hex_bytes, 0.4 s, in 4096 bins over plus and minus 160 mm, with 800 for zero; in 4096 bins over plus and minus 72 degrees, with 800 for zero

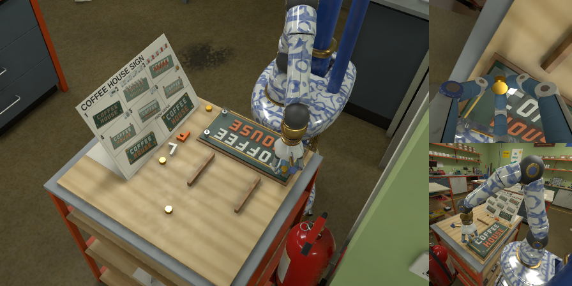R 237 1142 799, 0 100 0, -87 0 49, 19, tips 0 -18 147, 15 9 146, -15 9 147. Base. Camera 1209, 1 79 62, 100 -1 0

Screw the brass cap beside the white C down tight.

8057FD8018047FEB7AF83800800800800800800800800800800800800
